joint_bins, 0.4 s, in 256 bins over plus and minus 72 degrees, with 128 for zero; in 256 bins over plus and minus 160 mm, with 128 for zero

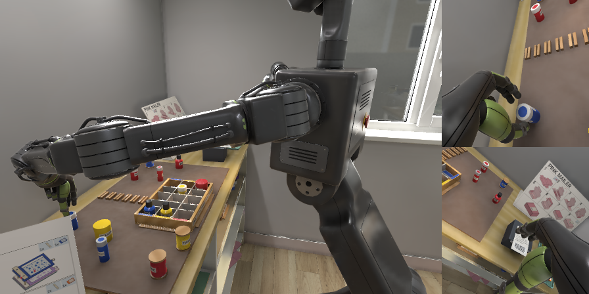R joints 51 83 -38 127 -97 68 -160, 402 -301 1050, -1 -1 -100, 92 40 -1, 96, tips 15 -12 123, 21 106 124, 4 106 125, -13 107 122, -28 104 102. L joints 77 55 -93 53 122 -49 -53, 591 425 884, 0 -1 -100, -81 58 0, 41, tips 15 -19 125, 24 -75 125, 6 -74 125, -10 -40 66, -22 -40 59. Torso joints 440. Base. Camera -159 684 1301, 56 -76 -33, -80 -60 0

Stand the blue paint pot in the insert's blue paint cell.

128 128 128 128 128 128 128 255 128 128 128 128 128 128 128 128 128 128 128 128 128 128 128 126 127 129 127 128 129 127 108 128 128 128 128 128 128 128 128 128 128 128 128 128 128 128 128 128 128 128
